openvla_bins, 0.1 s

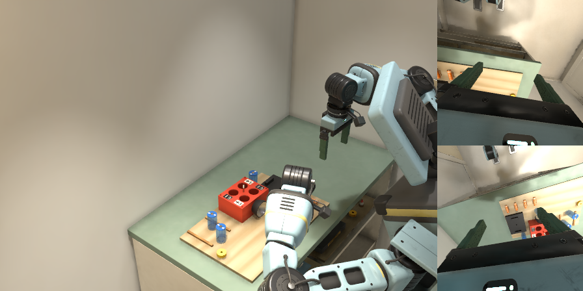R 359 6 1538, 3 84 54, -69 41 -60, 110. L 205 262 1380, 2 84 54, -69 41 -60, 110. Base. Camera 2031, -3 -84 -54

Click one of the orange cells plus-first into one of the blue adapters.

128 128 128 128 128 128 255 128 128 128 128 128 128 255 146 119 136
